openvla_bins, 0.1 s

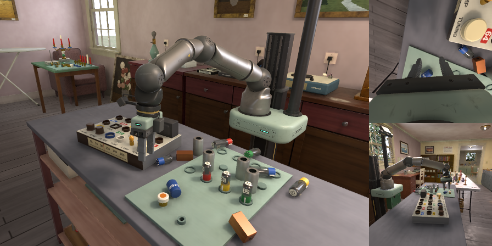R -114 90 718, -9 95 31, 30 -27 91, 46. Base. Camera 460, 2 -93 -37

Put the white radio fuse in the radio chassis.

133 134 119 130 102 121 106 128 128 128
